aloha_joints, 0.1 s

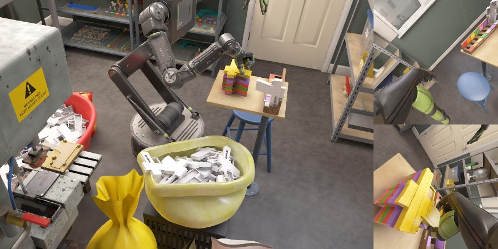R joints 43 28 -29 108 62 -83 -52, 510 -101 124, 47 -2 -88, 2 100 -1, 27, tips 15 17 124, 16 76 125, 6 44 67, -10 40 60, -21 39 54. L joints 90 89 -60 132 85 -85 42, 366 340 261, 0 0 -100, -100 0 0, 96, tips 15 12 123, 21 -106 124, 4 -106 125, -13 -107 122, -28 -104 102. Torso joints 333. Base. Camera 899 -1493 975, -34 68 -65, 88 48 4
[1.571, 1.557, -1.048, 2.296, 1.484, -1.486, 0.740, 1.00, 0.015, 0.012, 0.123, 0.021, -0.106, 0.124, 0.004, -0.106, 0.125, -0.013, -0.107, 0.122, -0.028, -0.104, 0.102, 0.754, 0.490, -0.510, 1.891, 1.074, -1.456, -0.904, 0.29, 0.015, 0.017, 0.124, 0.016, 0.076, 0.125, 0.006, 0.044, 0.067, -0.010, 0.040, 0.060, -0.021, 0.039, 0.054, 0.333, 0.000, 0.000, 0.000]

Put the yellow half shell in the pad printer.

[1.571, 1.557, -1.048, 2.296, 1.484, -1.486, 0.741, 1.00, 0.015, 0.012, 0.123, 0.021, -0.106, 0.124, 0.004, -0.106, 0.125, -0.013, -0.107, 0.122, -0.028, -0.104, 0.102, 0.786, 0.488, -0.505, 1.894, 1.091, -1.484, -0.885, 0.14, 0.016, 0.040, 0.119, 0.018, 0.054, 0.120, 0.006, 0.044, 0.065, -0.010, 0.041, 0.057, -0.021, 0.039, 0.053, 0.333, 0.000, 0.000, 0.000]
